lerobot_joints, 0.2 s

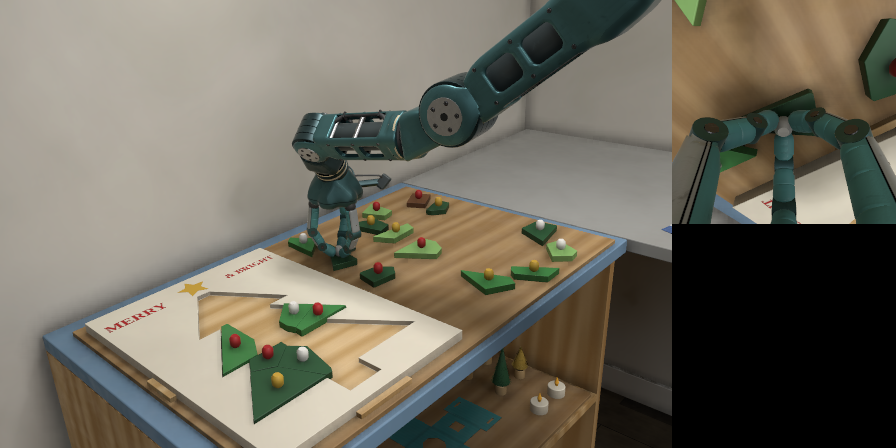R joints -14 43 39 -40 -74 -97, 615 66 37, 0 0 -100, -50 86 0, 11, tips 0 -14 151, 12 7 151, -11 6 151. Torso joints 727. Base. Camera -279 785 566, 72 -58 -39, -64 -76 -6
{"j1.pos": -14.3, "j2.pos": 43.2, "j3.pos": 39.3, "j4.pos": -40.0, "j5.pos": -74.0, "j6.pos": -97.3, "grip.pos": 7, "thumb_x.pos": 0.0, "thumb_y.pos": -14.5, "thumb_z.pos": 151.3, "index_x.pos": 11.7, "index_y.pos": 6.8, "index_z.pos": 151.5, "middle_x.pos": -11.2, "middle_y.pos": 6.5, "middle_z.pos": 151.5, "t1.pos": 726.8, "forward.pos": 0.0, "left.pos": 0.0, "turn_left.pos": 0.0}

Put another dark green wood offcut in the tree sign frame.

{"j1.pos": -14.3, "j2.pos": 42.7, "j3.pos": 42.1, "j4.pos": -40.0, "j5.pos": -75.8, "j6.pos": -97.5, "grip.pos": 0, "thumb_x.pos": 0.0, "thumb_y.pos": -3.7, "thumb_z.pos": 146.2, "index_x.pos": -2.5, "index_y.pos": -1.8, "index_z.pos": 143.0, "middle_x.pos": 2.6, "middle_y.pos": -1.9, "middle_z.pos": 143.0, "t1.pos": 726.8, "forward.pos": 0.0, "left.pos": 0.0, "turn_left.pos": 0.0}
